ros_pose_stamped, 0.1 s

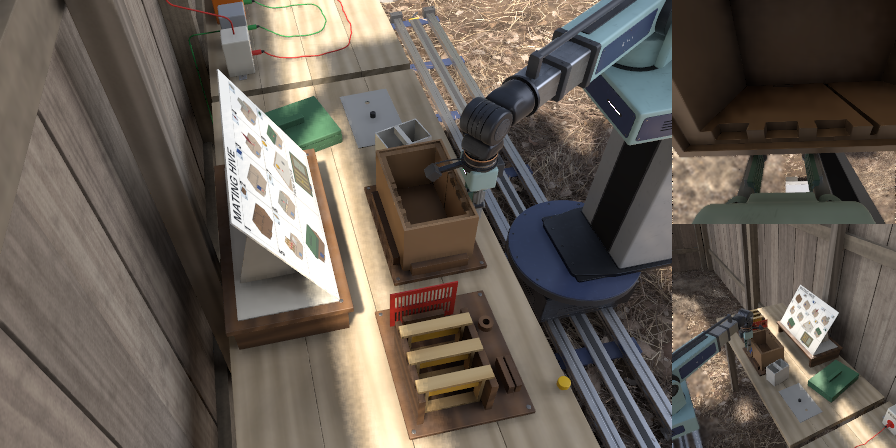R 547 311 88, 0 0 -100, 0 -100 0, 23. Camera 919 1073 987, -7 -66 -75, -98 18 -7
pose: {position: {x: 0.5469, y: 0.3110, z: 0.0884}, orientation: {x: 1.000, y: 0.000, z: -0.001, w: 0.000}}
gripper: {position: 0.0229}

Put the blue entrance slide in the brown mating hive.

pose: {position: {x: 0.5469, y: 0.3110, z: 0.0874}, orientation: {x: 1.000, y: 0.004, z: -0.001, w: 0.000}}
gripper: {position: 0.0361}
